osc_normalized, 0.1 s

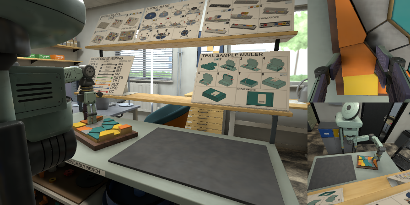R 638 311 56, 1 0 -100, -27 -96 0, 57. Base. Camera 11 -396 310, 87 45 -18, 46 -89 1

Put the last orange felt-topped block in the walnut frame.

[0.000, 0.000, 0.000, 0.000, 0.000, 0.000, -0.12, 0.000, 0.000, 0.000]
